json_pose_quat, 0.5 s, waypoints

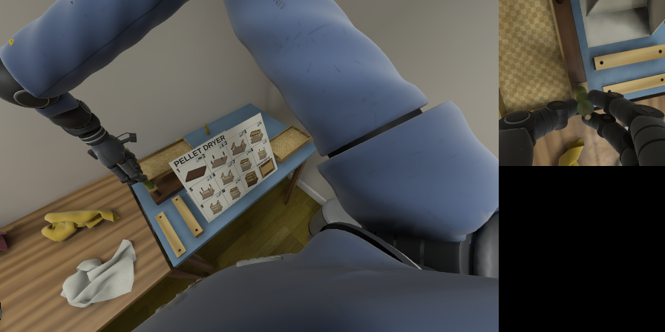R 587 248 970, -6 -11 -99, -99 -12 8, 7, tips 0 -16 175, 15 16 178, -15 11 177. Base. Camera 127 -25 1479, 57 -20 -80, -33 -94 0
{"arm": {"position": [0.587, 0.248, 0.970], "rotation": [0.062, 0.750, -0.659, 0.012], "gripper": 0.007, "thumb": [0.000, -0.016, 0.175], "index": [0.015, 0.016, 0.178], "middle": [-0.015, 0.011, 0.177]}, "base": [0.000, 0.000, 0.000]}

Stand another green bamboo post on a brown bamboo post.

{"arm": {"position": [0.587, 0.247, 0.970], "gripper": 0.011, "thumb": [0.000, -0.019, 0.176], "index": [0.015, 0.019, 0.178], "middle": [-0.015, 0.014, 0.177]}, "base": [0.000, 0.000, -0.001]}
